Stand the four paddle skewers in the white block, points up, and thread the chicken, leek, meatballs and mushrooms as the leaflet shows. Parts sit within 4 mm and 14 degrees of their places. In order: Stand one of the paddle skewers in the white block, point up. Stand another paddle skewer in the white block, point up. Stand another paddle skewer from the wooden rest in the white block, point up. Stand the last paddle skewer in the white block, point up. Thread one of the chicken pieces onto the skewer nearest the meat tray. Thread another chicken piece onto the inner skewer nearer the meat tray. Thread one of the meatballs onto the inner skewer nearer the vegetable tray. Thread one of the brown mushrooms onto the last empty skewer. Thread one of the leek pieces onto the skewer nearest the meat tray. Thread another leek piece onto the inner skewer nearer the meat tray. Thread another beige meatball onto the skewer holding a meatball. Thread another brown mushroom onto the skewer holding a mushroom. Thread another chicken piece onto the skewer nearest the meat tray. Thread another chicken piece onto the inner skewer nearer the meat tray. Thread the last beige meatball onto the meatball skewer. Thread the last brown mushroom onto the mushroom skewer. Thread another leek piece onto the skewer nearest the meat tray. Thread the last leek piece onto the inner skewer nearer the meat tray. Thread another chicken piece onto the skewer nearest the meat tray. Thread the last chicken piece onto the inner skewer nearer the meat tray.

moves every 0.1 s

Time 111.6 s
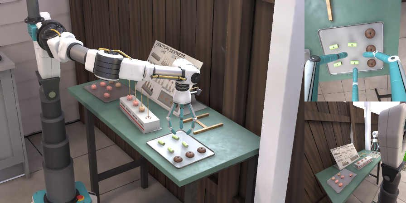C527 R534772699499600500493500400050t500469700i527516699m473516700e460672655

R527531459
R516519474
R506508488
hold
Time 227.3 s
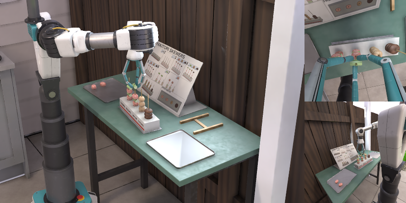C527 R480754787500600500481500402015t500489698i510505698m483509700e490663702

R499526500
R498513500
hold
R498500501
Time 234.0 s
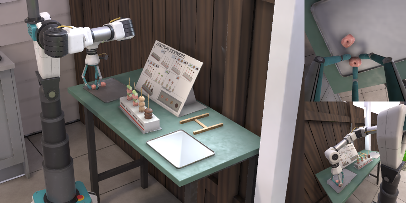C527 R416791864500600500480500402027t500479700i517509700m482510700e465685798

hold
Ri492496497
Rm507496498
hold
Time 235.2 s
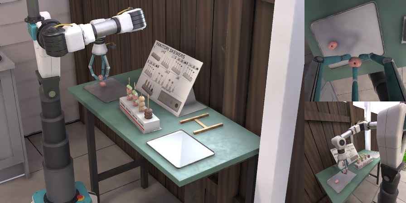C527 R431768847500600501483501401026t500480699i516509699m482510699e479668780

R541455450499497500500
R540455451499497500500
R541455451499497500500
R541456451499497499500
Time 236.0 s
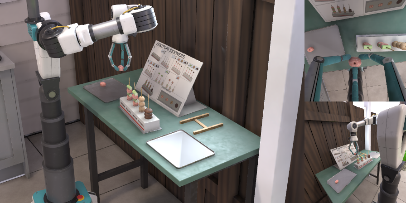C527 R461741812500600501490501400026t500480699i516509699m482510699e491651730

R532492462
R518497477499498500500
R507499491
hold
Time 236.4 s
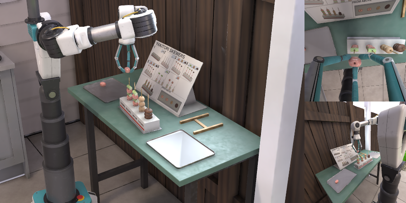C527 R470739801500600500494500400026t500480699i516509699m482510699e491653717

hold
hold
hold
hold
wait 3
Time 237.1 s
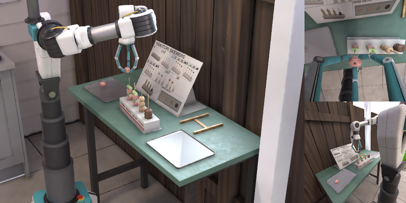C527 R469739802500600500494500400026t500480699i516509699m482510699e491652717

R503506504
R507513507500501499500
R506516506
R503515504
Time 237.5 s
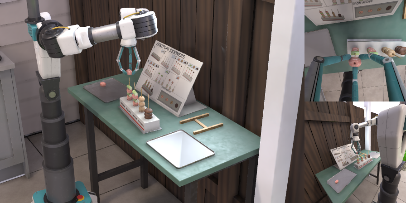C527 R472743803500600500493500400026t500480699i516509699m482510699e491654719

R499515501
R498518500
R498524499
R498530499
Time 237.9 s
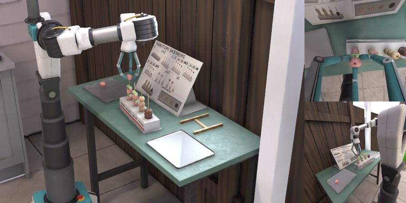C527 R472751803501600500493500400026t500480699i515509699m482510699e492658720

R498528500t500502500i497498499m506497498e502512502
R498521500
R498511501
hold
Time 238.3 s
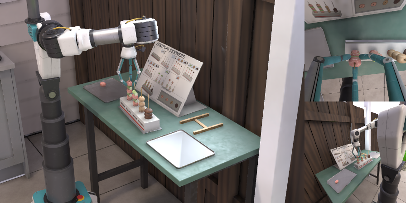C527 R471759803501600500493500400027t500479699i516509699m482510699e493661721

R499500501
hold
hold
Rt500502499i498499499m503499499
Rt500499500i500500501m501500500
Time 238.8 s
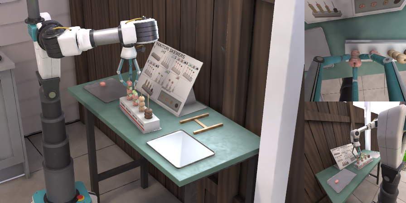C527 R471759803501600500493500400027t500479699i516509699m482510699e493662721

Ri501500500m499500500
Rt500498500i501501500m499500500
Rt500498500i502501499m498501500
Rt500497500i503502500m498501500
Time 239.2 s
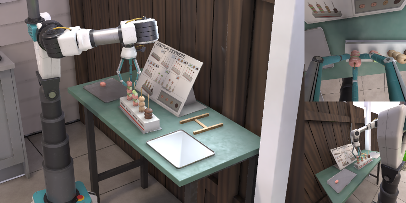C527 R472759803501600500493500400031t500477699i518510699m480511700e493662721

Rt500497500i504502500m497502500
Ri504502500
Ri503502500
Rt500499500
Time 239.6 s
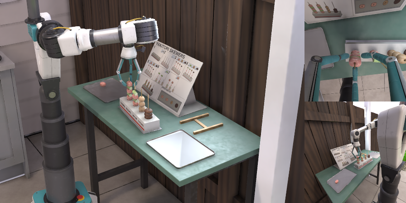C527 R472759803501600500493500400039t500474699i522513699m477513700e493662721

R499490500
R499474500
R496458505500497500500
R490449513500492500500
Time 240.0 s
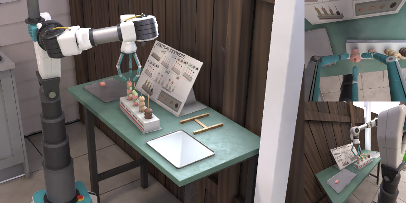C527 R471749804501600500495500400040t500474699i523513699m477513700e492658720

R481458528500484501500
R472478545499476501500e499490547
R466502555499473501500e499501562
R464518559500477500500
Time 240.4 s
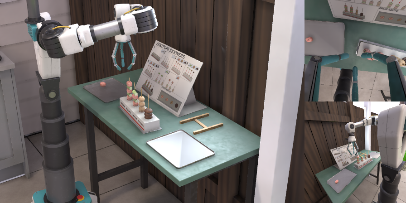C527 R462743819500600499523499403040t500474699i523513699m477513700e492654735

R464528557500483500500
R465533554501488500500
R466536552501490500500
R467537552501491500500
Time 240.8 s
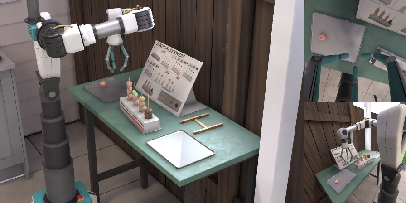C527 R450755839499600499538499407040t500474699i523513699m477513700e488661759

R467537552501491499500
R466537553501491499500
R466537552501491500500
R466537552501491500500
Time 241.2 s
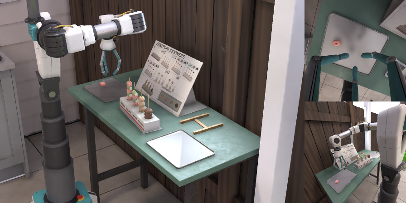C527 R438769858499600499548499412040t500474699i523513699m477513700e479671780

R468536550501491500500
R471532546502492499500
R478524534502494499500
R487513518
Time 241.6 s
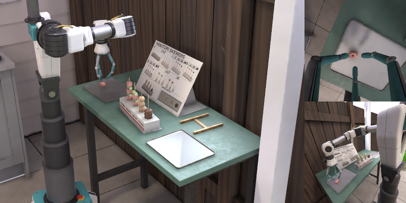C527 R430779872500600499556499417040t500474699i523513699m477513700e467681796

R495504506501499500500
hold
hold
hold
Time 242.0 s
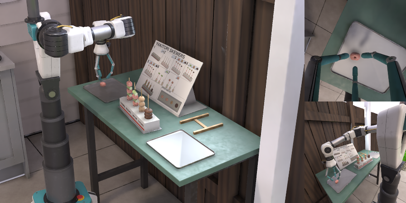C527 R428780874500600500556500417040t500474699i523513699m477513700e466682797

hold
hold
R500499499
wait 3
R498513499500502500500
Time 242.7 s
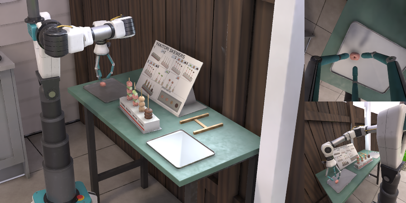C527 R429780874500600500556500417040t500474699i523513699m477513700e466682797

R497525499500504499500
R497531499
R498525500
R499515500
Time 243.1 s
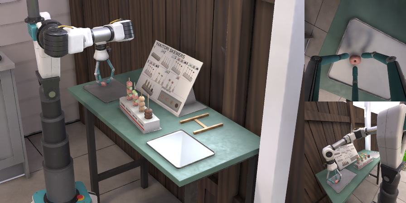C527 R428789873500600500553500415040t500474699i523513699m477513700e465687798

R499507499
hold
Rt500502500i498499500m503499500
Rt500504500i496498500m505498500
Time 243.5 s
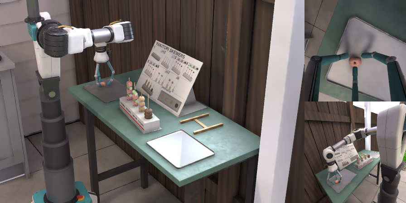C527 R428791873500600500553500415039t500474699i523513699m478513700e464688798

Rt500504500i496498500
Rt500504500i496498500m504497500
Rt500504500i496498500m504497500
Rt500504500i496498500m504497500
R499499500t500501500i498499500m502499499
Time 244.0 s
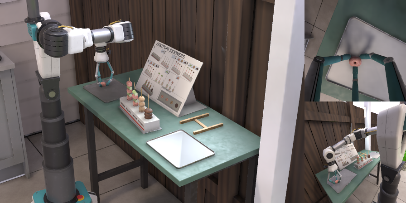C527 R428791873500600500553500415028t500479700i518510700m483510700e464688798

Rt500505498i493496497m507496497
Rt500506498i492495497m509495497
R499499500
Ri493496498
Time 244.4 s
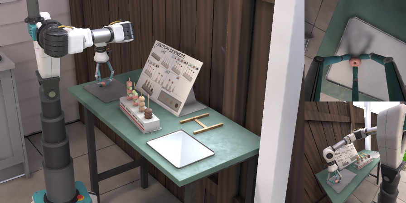C527 R428791873500600500553500415026t500480699i517510699m483510699e464688798

hold
Ri493497498
hold
R499497499
R500485496500501500500e505488497
R503470491500502500500
R511460478500505500500
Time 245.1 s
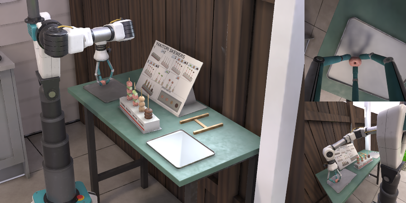C527 R429787872500600500552500415026t500480699i517510699m484510700e466685797

R519457464500508500500
R525457453500510501500
R528457448500511501500
R529458447499512501500m507494497
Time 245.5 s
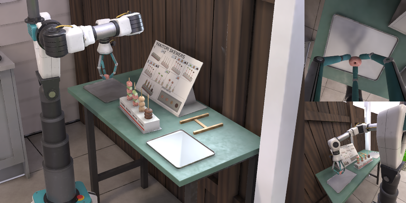C527 R435774860500600501544501410026t500480699i517510699m484510700e478673783

R529458447499512500500
R529458448499512500500
R528458448499511500500
R528458448499511500500e516472440
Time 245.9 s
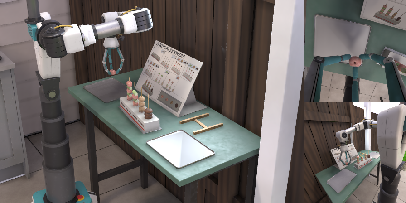C527 R446759841500600501531501405026t500480699i517510699m483509699e488662761

R528460448498512501500e512474439
R529463447498512501500
R530468445499512501500
R532476442499511500500
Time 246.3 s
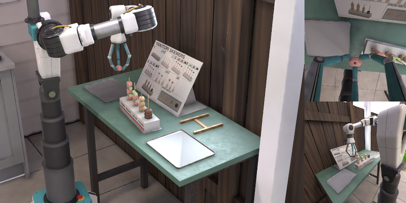C527 R457745822500600501516501401026t500480699i517510699m483509699e491654738

R533484440499511500500
R533492439499511500500e494500427
R533497440499511500500
R529499446499510500500m508496498
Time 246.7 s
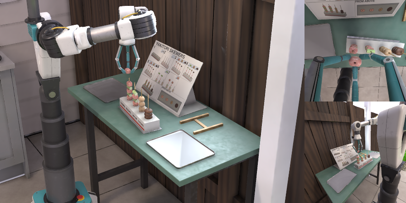C527 R471739797499600501501501400026t500480699i517510699m483509699e490653711

R523499456499508500500
R513499474
hold
hold
